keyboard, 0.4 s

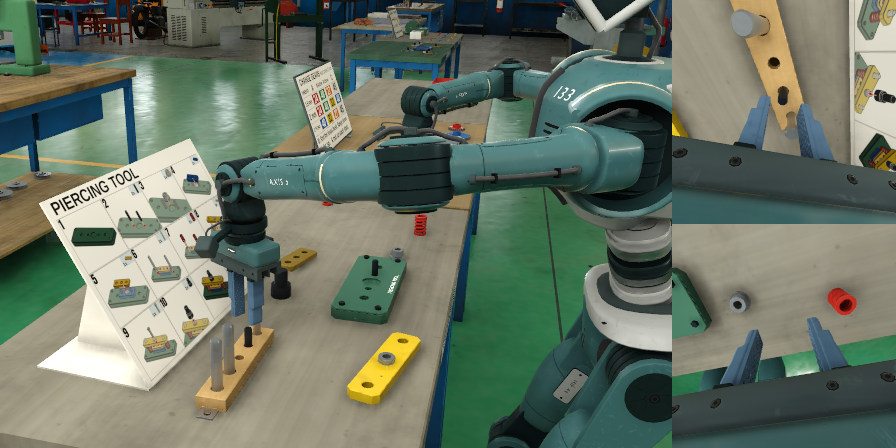R 179 462 1456, 0 100 0, 24 0 97, 50. L -124 496 971, 1 100 -2, -72 2 69, 31. Base. Camera 574, 1 34 94, 100 -3 0

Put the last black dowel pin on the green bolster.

L> d1 f24 s1 x5
